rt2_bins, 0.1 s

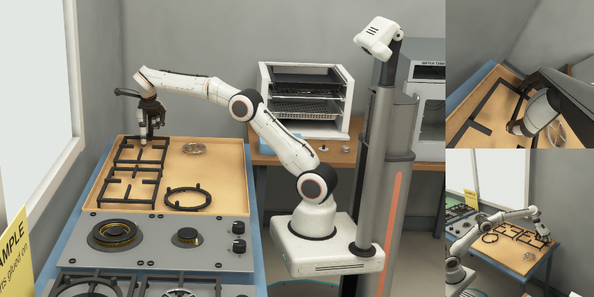R 613 -512 852, 3 16 -99, -17 -97 -16, 88, tips 21 12 177, 34 121 178, 9 121 178, -14 58 84, -30 58 76. Base. Camera 693 1607 1676, -17 -91 -38, -98 17 3

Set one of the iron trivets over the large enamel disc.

0 128 128 133 129 128 128 118 128 128 128 128 128 128 128 128 128 128 128 127 128 128 127 128 128 128
